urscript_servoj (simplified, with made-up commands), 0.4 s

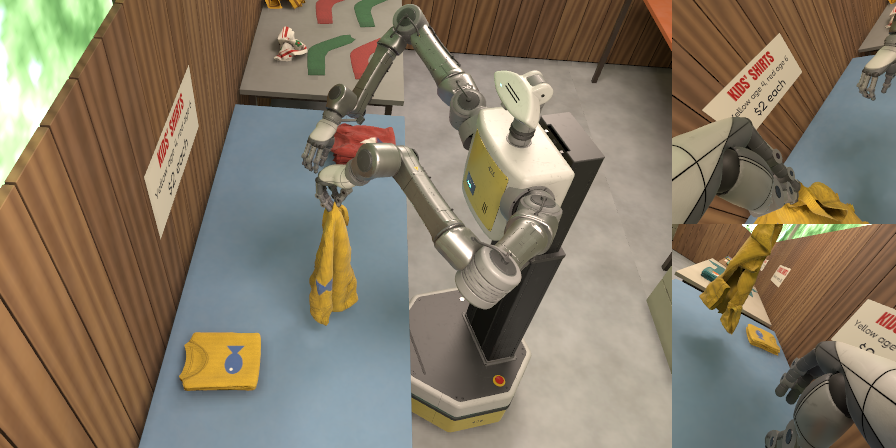R joints 76 100 -110 125 15 6 63, 534 -330 231, 21 21 -95, 66 69 30, 39, tips 14 23 134, 25 78 135, 6 79 135, -12 79 132. L joints 101 66 -65 118 97 -67 35, 586 86 493, 0 1 -100, -71 70 0, 0, tips 17 -44 135, 25 -50 134, 8 -55 136, -11 -51 131. Torso joints 743. Base. Camera 877 1109 1590, -19 -64 -74, -97 23 4
right: servoj([1.3305, 1.7518, -1.9142, 2.1778, 0.2602, 0.1012, 1.1064])
right: rq_move(159)
right: set_thumb([0.014, 0.023, 0.134])
right: set_index([0.025, 0.078, 0.135])
right: set_middle([0.006, 0.079, 0.135])
right: set_ring([-0.012, 0.079, 0.132])
left: servoj([1.7610, 1.1460, -1.1401, 2.0581, 1.6885, -1.1717, 0.6179])
left: rq_move(255)
left: set_thumb([0.017, -0.044, 0.135])
left: set_index([0.025, -0.050, 0.134])
left: set_middle([0.008, -0.055, 0.136])
left: set_ring([-0.011, -0.051, 0.131])
set_torso([0.743])
set_base([0.000, 0.000, 0.0000])

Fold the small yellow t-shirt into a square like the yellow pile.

right: servoj([1.1048, 1.8152, -1.7491, 2.1781, 0.4128, 0.2612, 0.8575])
right: set_middle([0.006, 0.078, 0.135])
right: set_ring([-0.011, 0.079, 0.131])
left: servoj([1.8348, 1.0361, -1.0995, 1.9383, 1.7599, -1.2245, 0.5622])
left: set_thumb([0.024, -0.090, 0.106])
left: set_index([0.017, -0.027, 0.120])
left: set_middle([0.005, -0.039, 0.127])
set_base([0.000, 0.000, 0.0004])
